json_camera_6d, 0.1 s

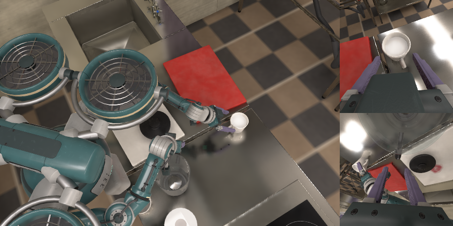R 24 113 1037, 22 5 97, -97 -11 23, 40. L 261 36 1211, 72 18 67, 21 86 -46, 80. Camera 1204, -8 -45 -89
{"right": {"position": [0.024, 0.113, 1.037], "rotation": [-0.119, 0.993, -0.022, -0.968, -0.111, 0.227], "gripper": 0.040}, "left": {"position": [0.261, 0.036, 1.211], "rotation": [0.658, -0.472, -0.587, 0.208, 0.863, -0.461], "gripper": 0.080}}

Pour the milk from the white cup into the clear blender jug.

{"right": {"position": [0.027, 0.124, 1.057], "rotation": [-0.138, 0.990, -0.016, -0.965, -0.131, 0.227], "gripper": 0.040}, "left": {"position": [0.280, 0.043, 1.229], "rotation": [0.657, -0.472, -0.588, 0.207, 0.863, -0.461], "gripper": 0.080}}
